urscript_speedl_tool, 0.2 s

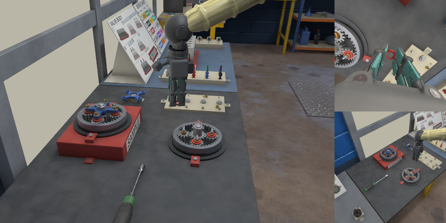R 32 432 899, -1 100 1, -13 -1 99, 24. Base. Camera 509, 0 47 88, 100 0 0

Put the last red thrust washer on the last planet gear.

speedl(in_tool([0.005, -0.285, -0.034, 0.01, 0.01, 0.17]), a=5)
rq_move(255)
set_base([0.000, 0.000, 0.00])
